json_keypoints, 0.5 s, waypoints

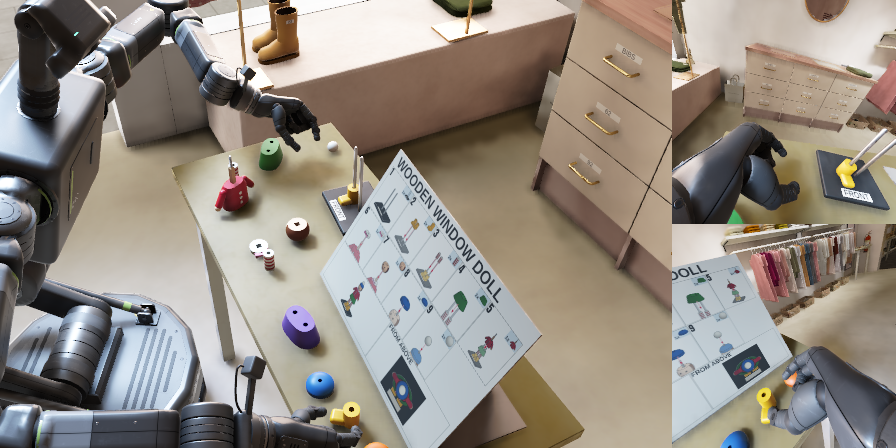R 636 -430 64, 37 67 -64, 88 -48 0, 27, tips 15 17 124, 15 76 125, 6 43 74, -10 40 66, -22 39 60. L 538 245 82, 54 -54 -64, -71 -71 0, 25, tips 15 -19 124, 15 -75 126, 7 -44 74, -10 -40 66, -22 -39 59. Base. Camera 647 -947 982, -2 72 -70, 100 4 1
{"right": {"points": [592.2, -510.5, 141.6, 615.3, -418.5, 64.4, 657.0, -441.2, 64.4], "thumb": [15.3, 17.4, 124.4], "index": [15.0, 76.5, 125.1], "middle": [6.0, 43.2, 74.4], "ring": [-9.8, 39.9, 66.2], "little": [-21.5, 38.9, 59.6]}, "left": {"points": [472.4, 309.9, 159.4, 521.8, 229.1, 82.4, 553.7, 261.0, 82.5], "thumb": [15.0, -19.0, 124.2], "index": [15.3, -74.7, 125.8], "middle": [6.5, -43.6, 73.9], "ring": [-9.9, -40.2, 66.1], "little": [-21.5, -39.5, 59.0]}, "base": [0.0, 0.0, 0.000]}

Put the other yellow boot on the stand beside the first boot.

{"right": {"points": [594.0, -510.2, 138.4, 617.4, -418.4, 60.8, 659.1, -441.4, 60.9], "thumb": [15.4, 17.2, 124.4], "index": [15.0, 76.1, 124.9], "middle": [6.3, 43.2, 74.6], "ring": [-9.8, 40.3, 66.1], "little": [-20.9, 38.9, 59.8]}, "left": {"points": [472.3, 309.9, 159.4, 521.9, 229.3, 82.4, 553.5, 261.0, 82.4], "thumb": [15.0, -19.4, 124.2], "middle": [6.6, -43.6, 74.1], "ring": [-9.9, -40.1, 65.9], "little": [-21.3, -39.5, 58.7]}, "base": [0.0, -0.2, 0.000]}
